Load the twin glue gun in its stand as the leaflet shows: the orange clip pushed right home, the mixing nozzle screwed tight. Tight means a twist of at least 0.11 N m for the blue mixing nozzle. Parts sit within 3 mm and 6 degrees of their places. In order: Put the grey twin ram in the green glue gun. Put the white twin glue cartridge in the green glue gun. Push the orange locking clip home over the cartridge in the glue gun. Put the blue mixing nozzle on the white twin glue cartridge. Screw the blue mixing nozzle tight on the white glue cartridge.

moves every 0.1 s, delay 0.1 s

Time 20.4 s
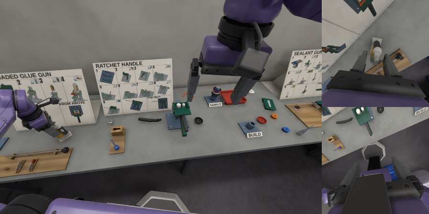C549 R534553305498600499599502490094e602518261 L374633329499600499572500430047e371592243

L500500500500500500460
L500500500500500500460
L500500500500500500460
L500500500500500500490
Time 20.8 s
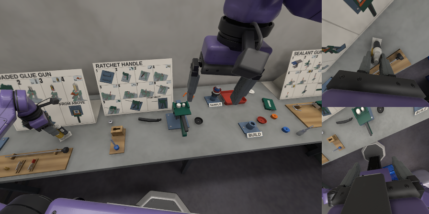C549 R534553305498600499599502490094e602518261 L374634329499600499572500430026e371592243

L500499500500500500490
L500492500500500500490
L500483500
L500472500
L500466500
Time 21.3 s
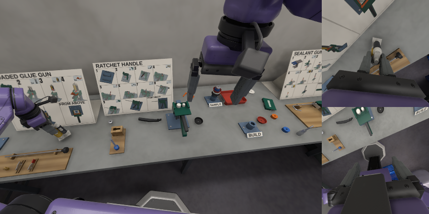C549 R534553305498600499599502490094e602518261 L374630329499600499572500430026e371591243

L500468500
L500475500
L501486500
L501493500
